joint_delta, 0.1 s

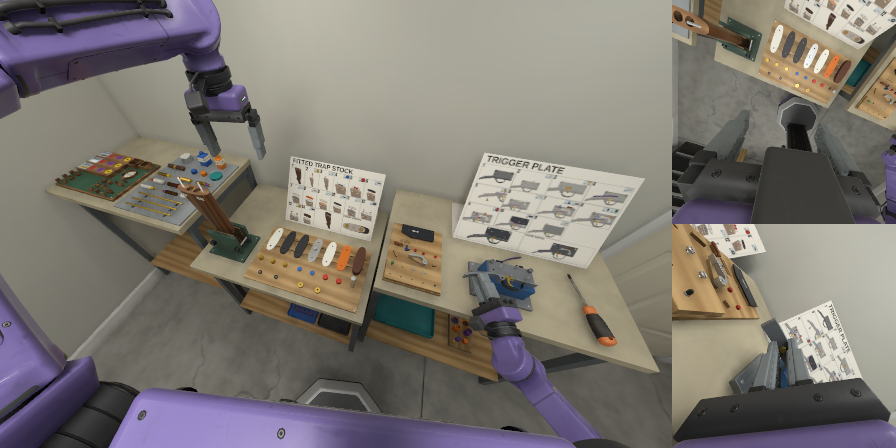R joints 133 132 7 119 83 -29 -101, 453 -373 942, 100 7 0, 2 -26 97, 14. L joints 151 25 28 76 0 -106 52, 545 263 1257, 0 0 -100, 0 -100 0, 94. Torso joints 818. Base. Camera 127 7 1530, 64 6 -77, 9 -100 0

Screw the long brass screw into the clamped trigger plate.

R502519506499466516238486 B500500500
